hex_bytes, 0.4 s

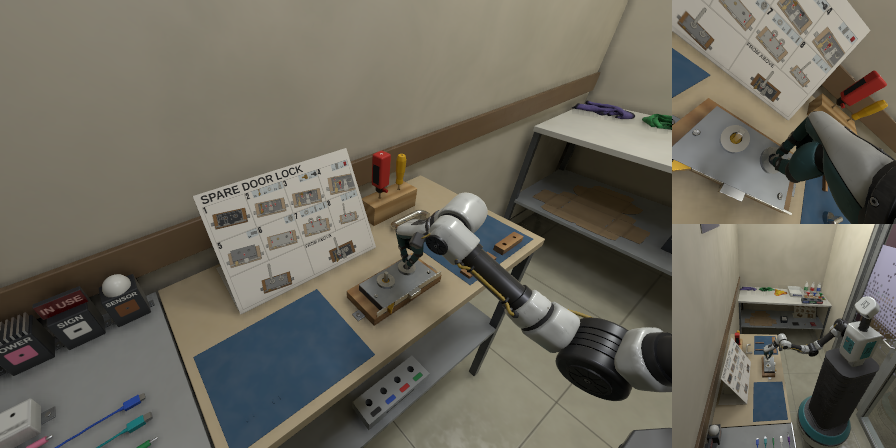R 163 573 595, -1 100 2, -58 -3 82, 0, tips 16 35 124, 17 51 125, 6 45 63, -10 43 56, -22 42 51. Base. Camera 1452, -2 61 79, 100 3 0

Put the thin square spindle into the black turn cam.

80180486D7F78077D0FFF800800800800800800800800800800800800800800800800800800
